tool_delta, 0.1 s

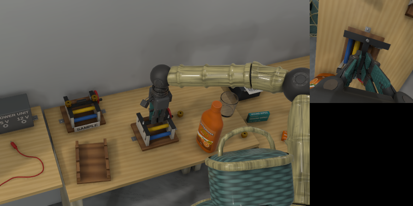R 107 1251 1087, -1 100 0, -37 -1 93, 12. Camera 1356, 6 73 68, 100 -8 0

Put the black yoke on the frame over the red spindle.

R500500506500500500497
